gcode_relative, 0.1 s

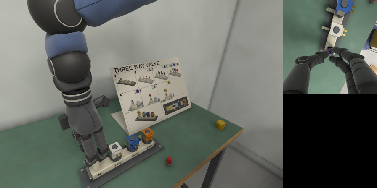R 710 37 97, -2 -1 -100, -100 -1 2, 4, tips 0 -15 177, 15 16 179, -15 7 176. Base. Camera 412 152 439, 60 -66 -45, -73 -68 2

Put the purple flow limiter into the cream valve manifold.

G91 G1 X0.0 Y-0.5 Z-1.2 A0.0 B0.0 C0.0 S0.0
